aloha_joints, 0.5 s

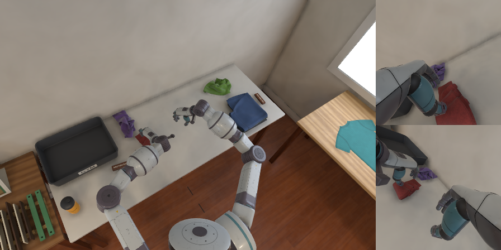R joints 116 57 -61 86 82 -73 0, 870 -381 168, 0 0 -100, 90 43 0, 50, tips 21 23 153, 29 94 155, 6 93 154. L joints 133 9 -101 83 42 -81 95, 918 -137 83, 29 7 -95, -93 -22 -30, 58, tips 21 -19 153, 30 -97 154, 6 -97 154. Torso joints 273. Base. Camera 142 183 1546, 41 -36 -84, -55 -83 8
[2.318, 0.152, -1.764, 1.441, 0.739, -1.417, 1.661, 0.49, 0.021, -0.019, 0.153, 0.030, -0.097, 0.154, 0.006, -0.097, 0.154, 2.026, 1.000, -1.059, 1.495, 1.433, -1.276, 0.007, 0.42, 0.021, 0.023, 0.153, 0.029, 0.094, 0.155, 0.006, 0.093, 0.154, 0.273, 0.000, 0.000, 0.000]

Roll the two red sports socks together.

[2.337, 0.203, -1.840, 1.658, 0.527, -1.426, 1.785, 0.49, 0.021, -0.019, 0.153, 0.030, -0.097, 0.154, 0.006, -0.097, 0.154, 2.027, 0.999, -1.059, 1.494, 1.433, -1.277, 0.006, 0.42, 0.022, 0.023, 0.153, 0.029, 0.093, 0.155, 0.006, 0.093, 0.154, 0.272, 0.000, 0.000, 0.000]
